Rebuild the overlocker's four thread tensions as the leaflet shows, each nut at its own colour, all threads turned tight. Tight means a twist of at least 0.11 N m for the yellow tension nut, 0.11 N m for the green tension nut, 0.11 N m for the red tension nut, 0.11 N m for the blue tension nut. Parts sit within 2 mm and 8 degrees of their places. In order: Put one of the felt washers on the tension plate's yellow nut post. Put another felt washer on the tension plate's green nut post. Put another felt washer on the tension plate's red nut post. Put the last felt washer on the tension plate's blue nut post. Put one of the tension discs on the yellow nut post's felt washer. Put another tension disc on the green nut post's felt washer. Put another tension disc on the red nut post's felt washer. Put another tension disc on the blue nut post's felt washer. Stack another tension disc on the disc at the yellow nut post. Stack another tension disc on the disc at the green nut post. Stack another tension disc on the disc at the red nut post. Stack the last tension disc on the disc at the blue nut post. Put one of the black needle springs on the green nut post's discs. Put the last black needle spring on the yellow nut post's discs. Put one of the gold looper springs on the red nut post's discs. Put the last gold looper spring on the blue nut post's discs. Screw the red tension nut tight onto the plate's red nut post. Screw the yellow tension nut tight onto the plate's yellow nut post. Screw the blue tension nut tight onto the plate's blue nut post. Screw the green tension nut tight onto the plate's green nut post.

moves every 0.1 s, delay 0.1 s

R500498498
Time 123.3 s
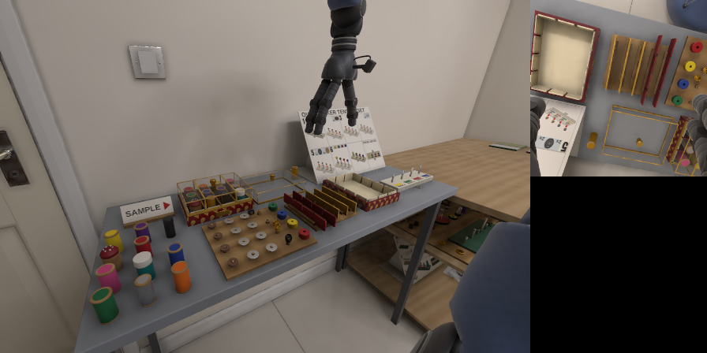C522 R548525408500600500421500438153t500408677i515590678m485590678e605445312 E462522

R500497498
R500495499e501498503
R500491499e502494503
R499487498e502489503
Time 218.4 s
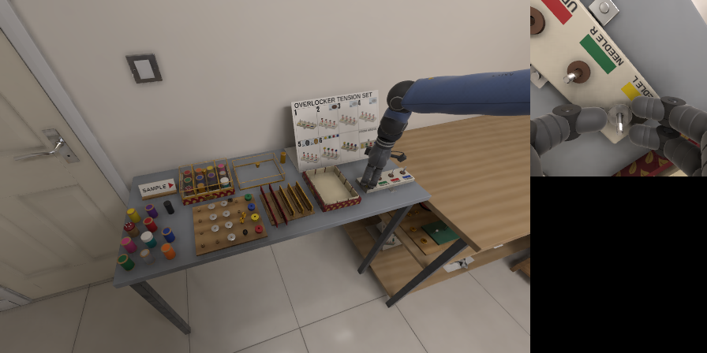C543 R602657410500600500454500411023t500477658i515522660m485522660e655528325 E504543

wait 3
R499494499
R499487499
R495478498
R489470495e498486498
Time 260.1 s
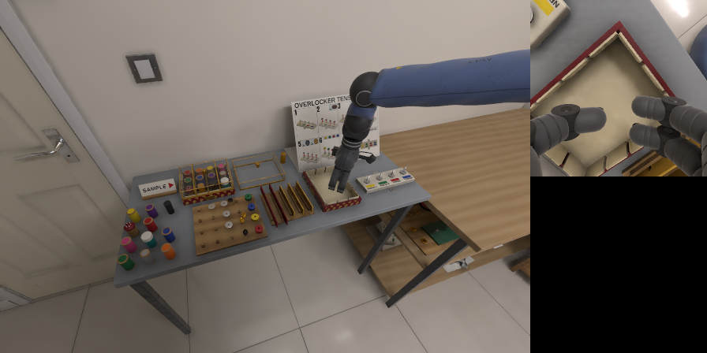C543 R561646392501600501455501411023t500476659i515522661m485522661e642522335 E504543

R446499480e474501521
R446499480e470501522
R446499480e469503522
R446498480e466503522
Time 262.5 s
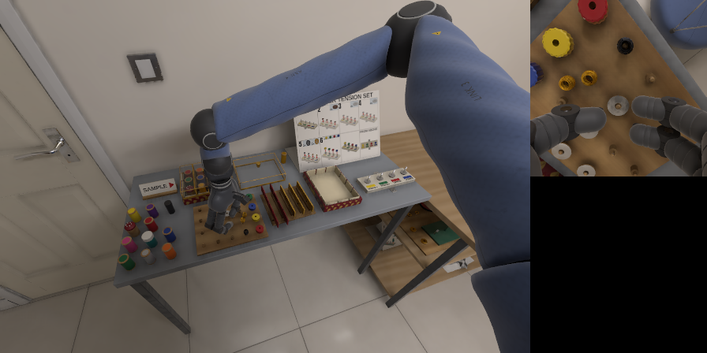C543 R468654358500600500455500411023t500476659i515522661m485522661e566524366 E504543

R500513499
R499511499
R499507499
hold
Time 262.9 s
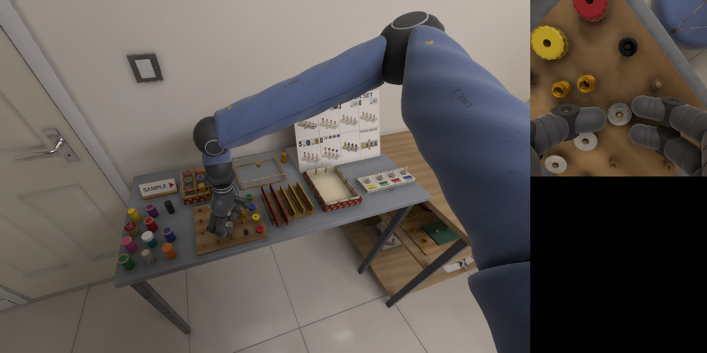C543 R468659358500600500455500411023t500476659i515522661m485522661e565528367 E504543

hold
hold
Rt500507500i500494500m500494500
hold
hold
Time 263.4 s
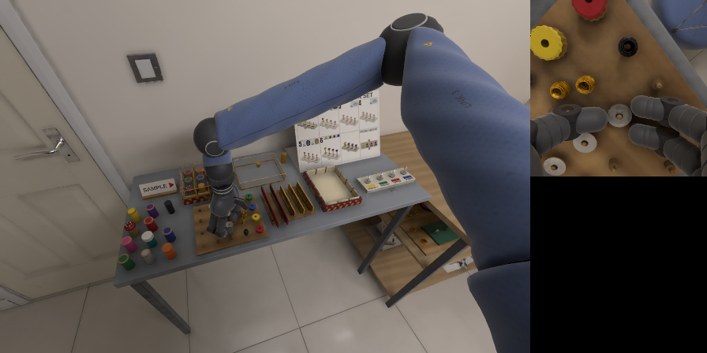C543 R468660358500600500455500411015t500481659i515518661m485518661e565528367 E504543

Rt500499499i500494499m500494499
Rt500498499i500494499m500494499
hold
Ri500495500m500495500
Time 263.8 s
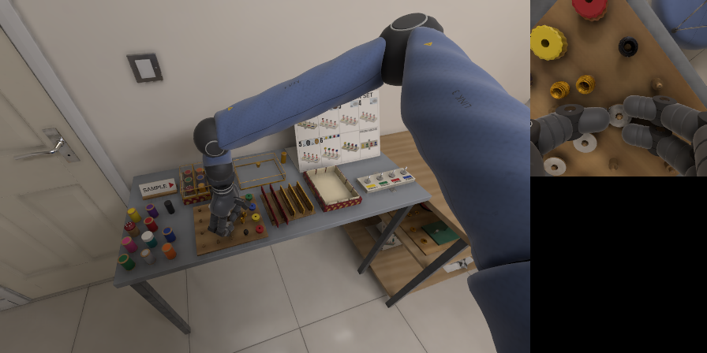C543 R468659358500600500455500411012t500479659i515512660m485513660e565528367 E504543

Ri500495500m500495500
Rt500501500i500495500m500494500
Rt500502500i500499499m500498499
Rt500504498i500498497m500498497
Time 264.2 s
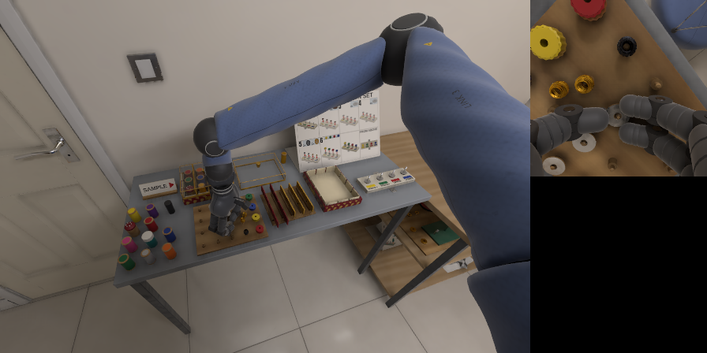C543 R468659358500600500455500411009t500479659i515510661m485511662e565528367 E504543

Rt500504498i500498497m500498497
R499495500t500505498i500496497m500496497
R499488499t500505499i500495498
R503479500
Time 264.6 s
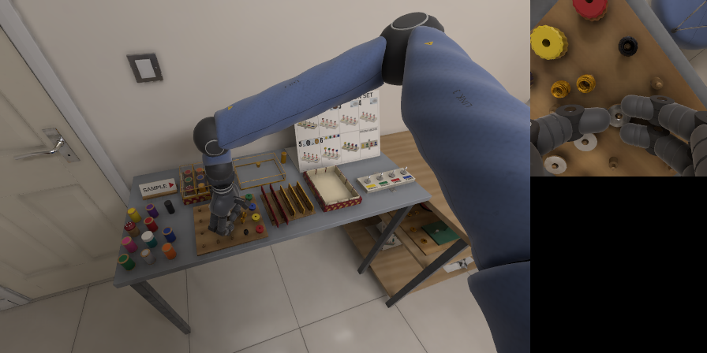C543 R468658358500600500455500411009t500481658i515511661m485512661e565527366 E504543

R509470503
R522470508e525477492
R537478513
R547488517
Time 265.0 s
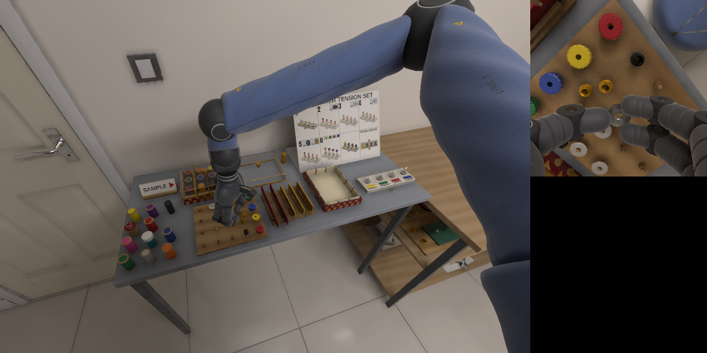C543 R477647361500600501455501411009t500481659i515511661m485513661e576518364 E504543

R551495519
R553499519e549497487
R551500519
R551499519
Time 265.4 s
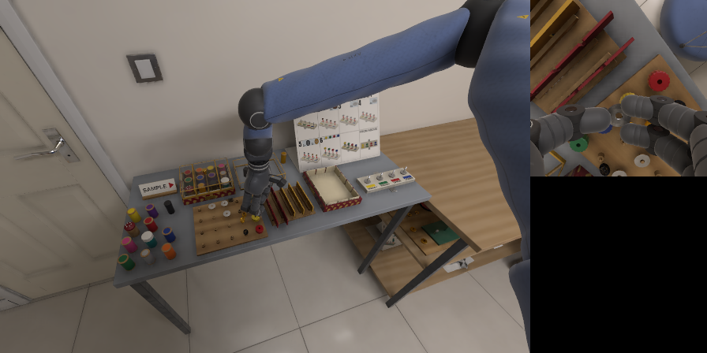C543 R499646370500600500455500411009t500481659i515511661m485513661e597517358 E504543

R551499519
R552498519e543499482
R552498519e540498481
R551499519e540500480
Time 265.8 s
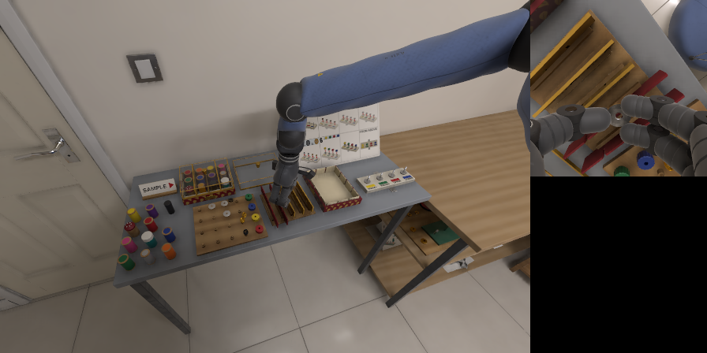C543 R520646378500600500455500411009t500481659i515511661m485513661e616516350 E504543

R551500519e538502480
R551499519e535502480
R552498520e534502479
R552498519e532503479
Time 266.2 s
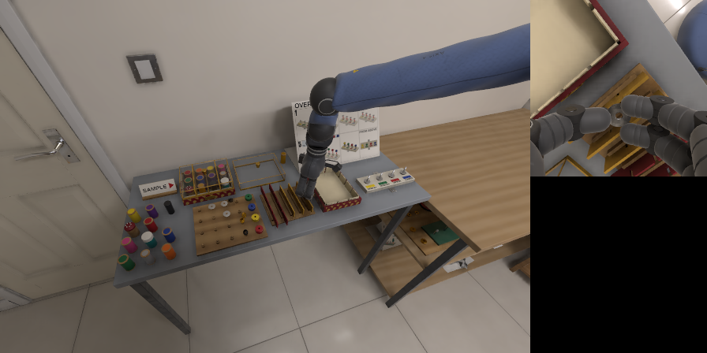C543 R542646386499600500455499411009t500481659i515511661m485513661e631517342 E504543

R551498519e529502480
R551499518e526503481
R551499519e523503482
R551499519
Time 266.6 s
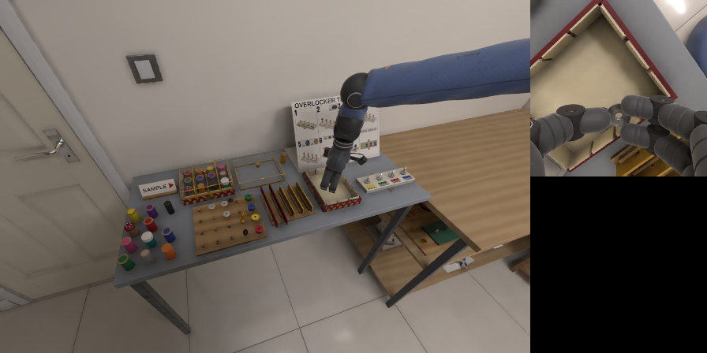C543 R564646395499600499455499411009t500481659i515511661m485513661e642517333 E504543

R552498520
R552498519
R551498518e515503487
R548498517e512501489
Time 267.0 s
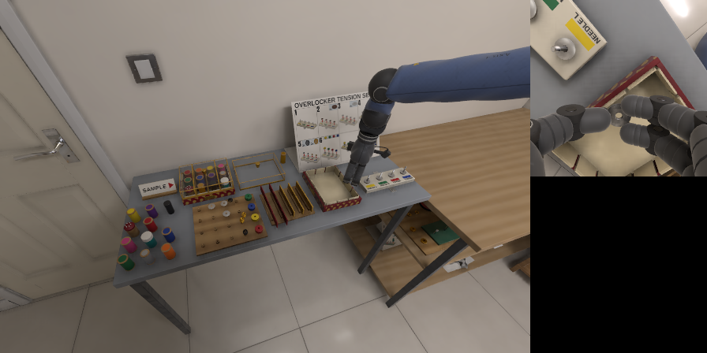C543 R586646403499600499455499411009t500481659i515511661m485513661e651518326 E504543

R543499516e509503492
R534502512e506504495
R523503508e504507498
R512503504e502506500
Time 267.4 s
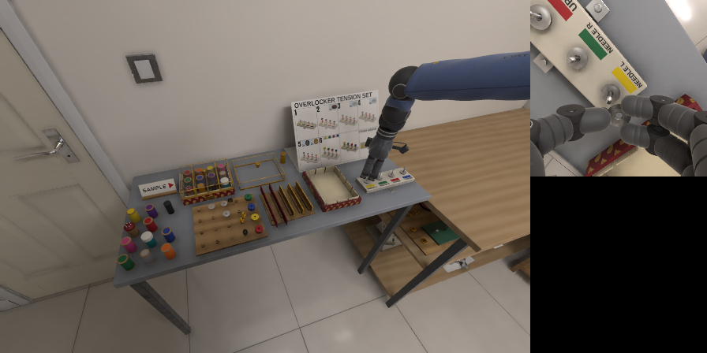C543 R601647409499600499455499411009t500481659i515511661m485513661e654519323 E504543

hold
hold
R498498499501500499500
R499498499
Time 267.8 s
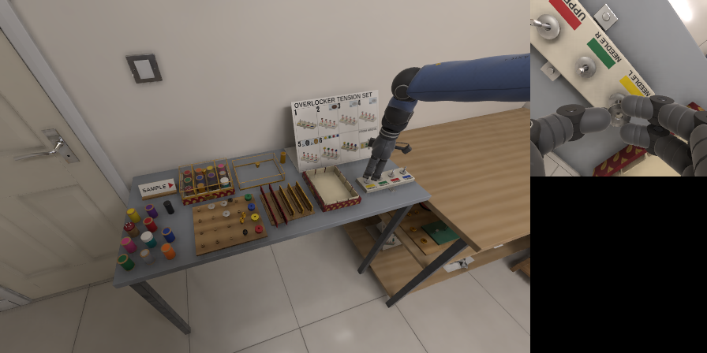C543 R602648409500600500455500411009t500481659i515511661m485513661e654519323 E504543

hold
R499499500
R499501500
R498503500
R498503499
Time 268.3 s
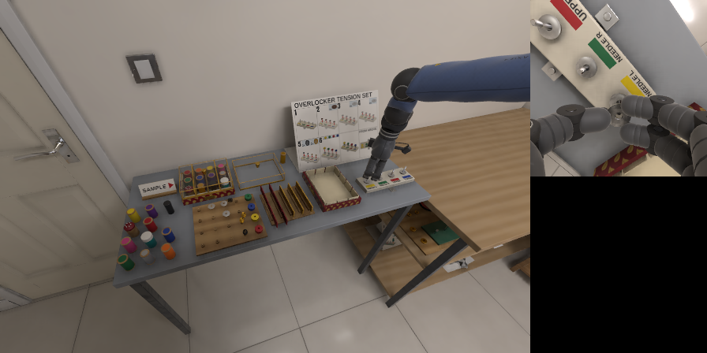C543 R602649410500600500454500411009t500481659i515511661m485513661e654520323 E504543

R499503499
R499503499
R499504499
R499504499
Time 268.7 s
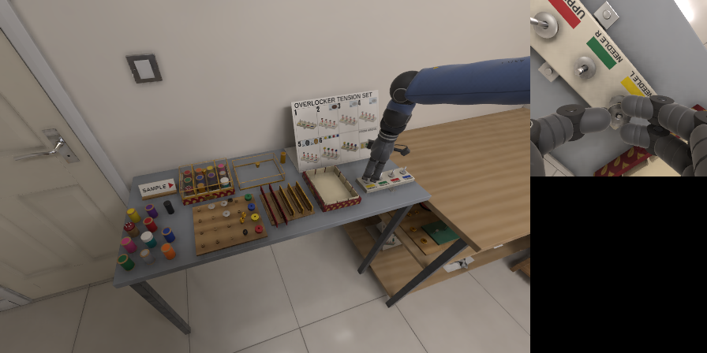C543 R602651410500600500455500411009t500481659i515511661m485513661e654521324 E504543

R499504499
R499504499e501510502
R499504499e503513501
R500504499e504516501
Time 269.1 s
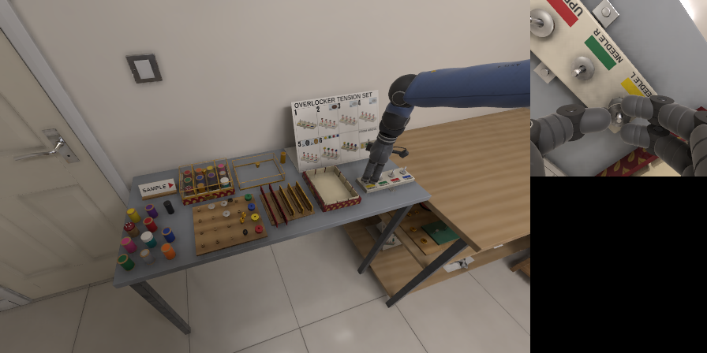C543 R602653410500600500455500411009t500481659i515511661m485513661e654524324 E504543

R500504499e503514501
R499504499
R499504499
R499503499
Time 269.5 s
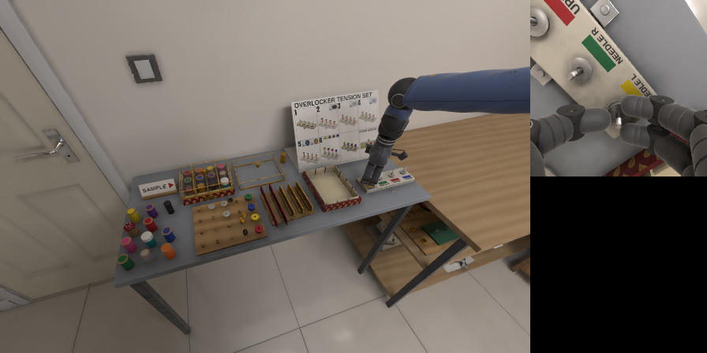C543 R602656410500600500455500411009t500481659i515511661m485513661e655527324 E504543

R499503499
hold
hold
hold
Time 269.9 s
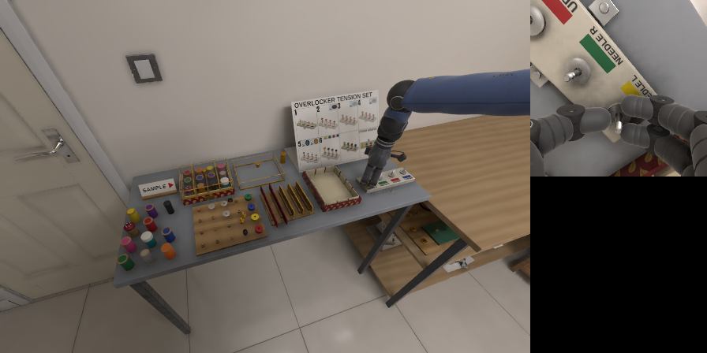C543 R602657410500600500455500411009t500481659i515511661m485513661e655528324 E504543

hold
Rt500502499i500499498m500498498
Rt500498500i500506499m500505499
Rt500496500i500510499m500509499
Rt500495501i500511499m500510499
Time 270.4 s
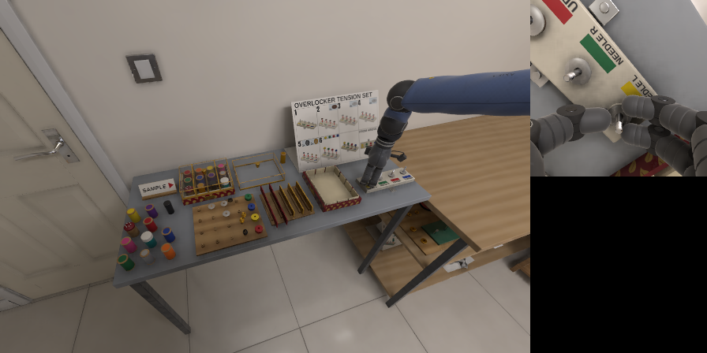C543 R602657410500600500455500411014t500480659i515516660m485516660e655528324 E504543

Rt500496500i500507500
Rt500498500i500503500m500503500
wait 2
Rt500501500
R499496499
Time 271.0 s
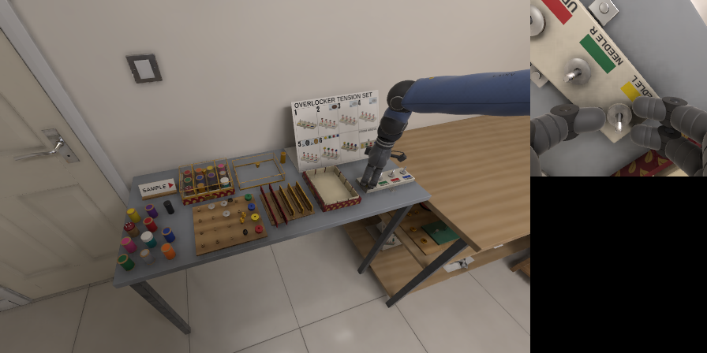C543 R602657410500600500455500411024t500476659i515522660m485523660e655528324 E504543

R499490499
R498483499m500499500
R491475497
R481472494
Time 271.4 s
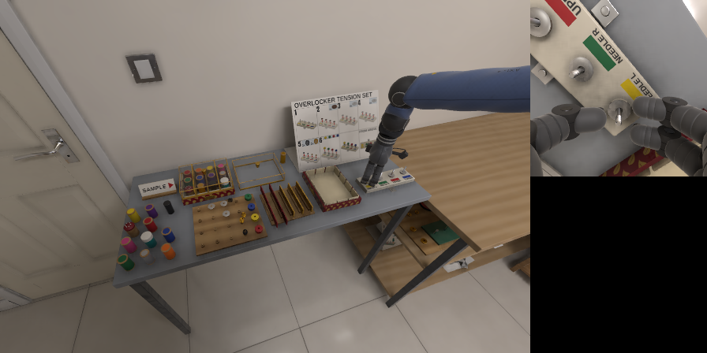C543 R601651409500600501454501411023t500477659i515522660m485522660e655525323 E504543

R465480490e490491508
R452491486e485495514
R444497484e481497518
R444499484
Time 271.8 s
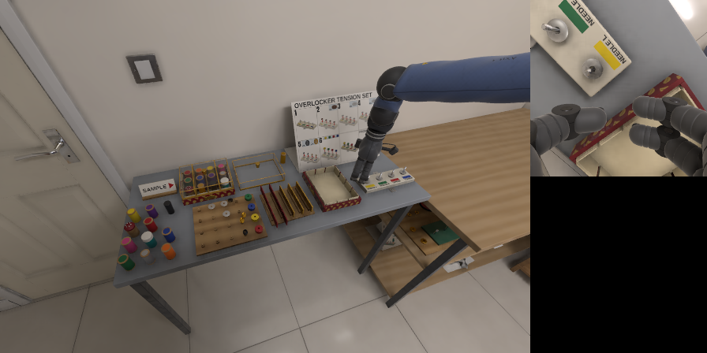C543 R584646404501600501455501411023t500477659i515522660m485522660e650522328 E504543

R445498484
R445498483499500501500
R444499483e475501521
R444499484e472500522
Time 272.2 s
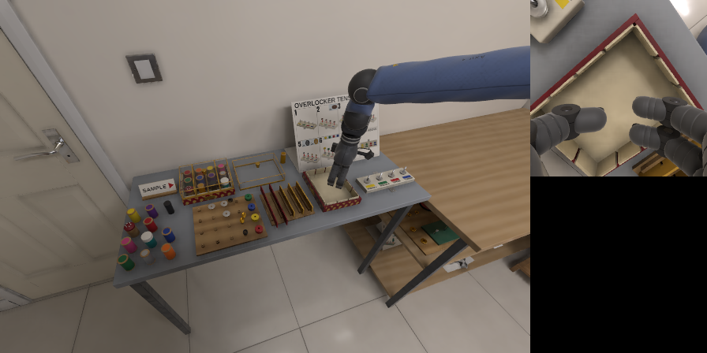C543 R561646398501600500454500411023t500477659i515522660m485522660e640522336 E504543

R444498484e471501522
R445499484e471502521
R444499483
R445498484
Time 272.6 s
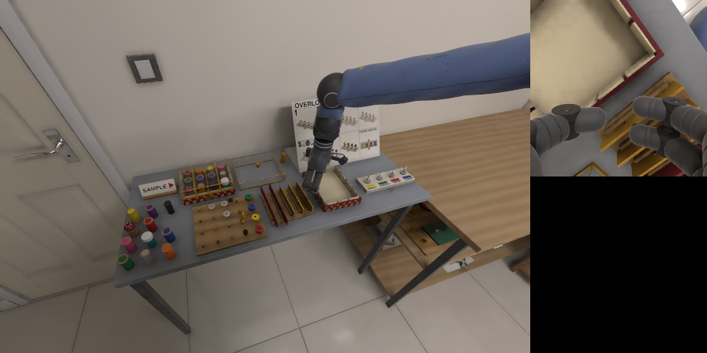C543 R538646391500600500454500411023t500477659i515522660m485522660e627521345 E504543

R445498484
R444499483e461503521
R444499483e459501520
R444498484e458503519
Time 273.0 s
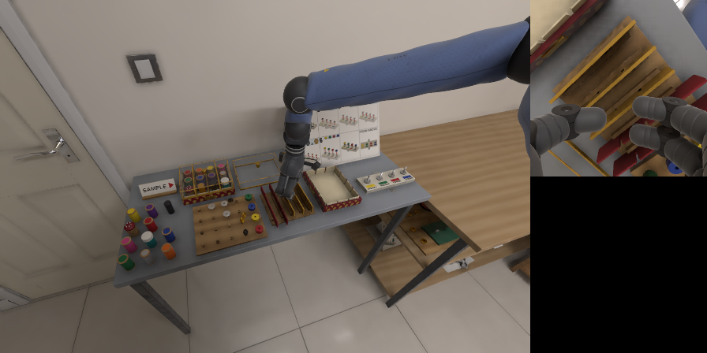C543 R515646385501600500454500411023t500477659i515522660m485522660e611521354 E504543

R444499484e456505518
R445499484e456505516
R445499483e454505515
R445499483e455504513
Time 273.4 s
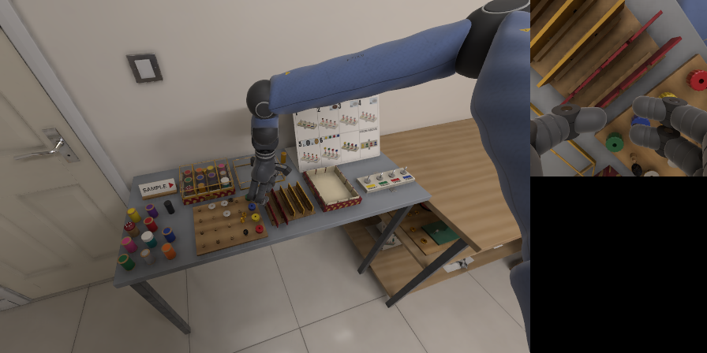C543 R493646378501600500454500411023t500477659i515522660m485522660e591522361 E504543

R444500483
R446503484
R451508486
R460513488
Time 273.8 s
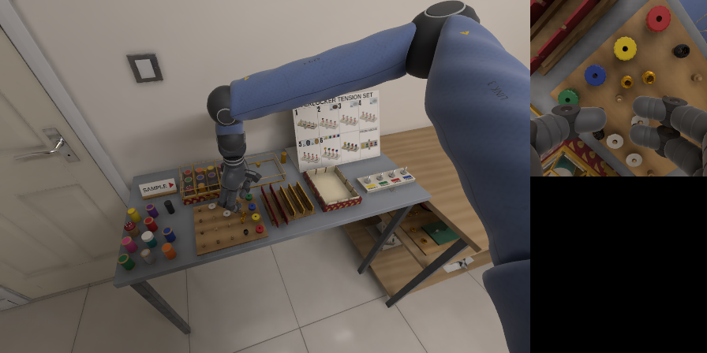C543 R471648372501600500454500411023t500477659i515522660m485522660e571525366 E504543

R475515492
R488514496e489510503
R496508498
hold
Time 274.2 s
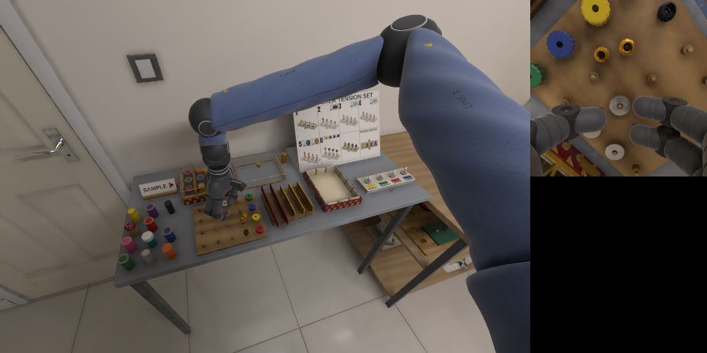C543 R464654370500600500454500411023t500477659i515522660m485522660e564529367 E504543

R500500499
hold
hold
hold
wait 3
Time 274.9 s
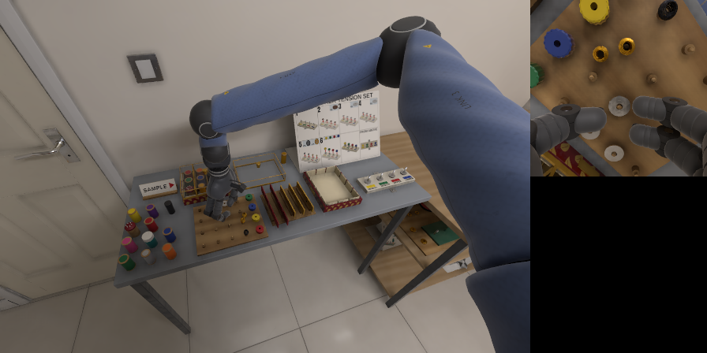C543 R464654370500600500454500411023t500477659i515522660m485522660e565529367 E504543

R500505499
R500511499
R499514499
R499511499
R499506499
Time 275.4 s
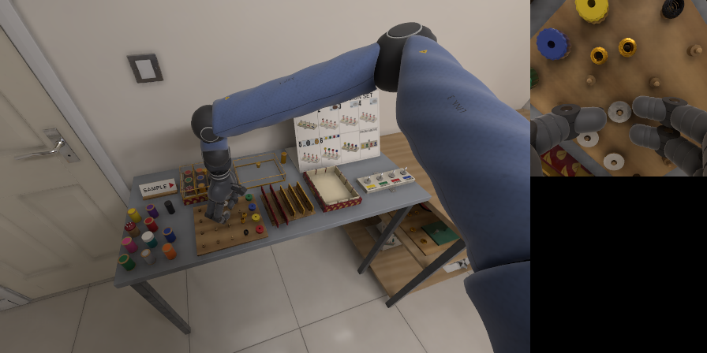C543 R464659370500600500454500411023t500477659i515522660m485522660e564533368 E504543

hold
hold
hold
Rt500505500i500495500m500495500
hold
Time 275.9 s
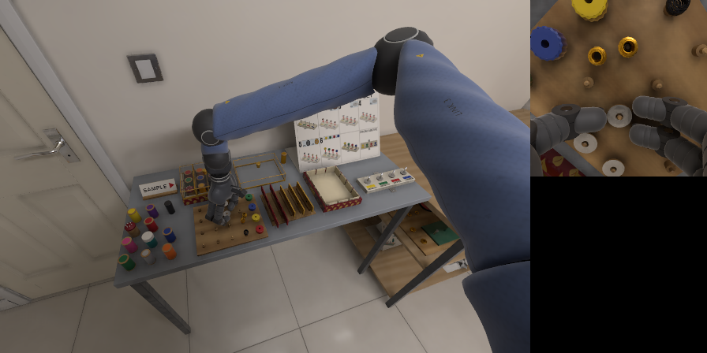C543 R464660370500600500454500411023t500477659i515522660m485522660e564533368 E504543

Ri500495500m500495500
Rt500503500i500495500m500495500
Rt500499500i500499500m500499500
Rt500501499i500499499m500498499
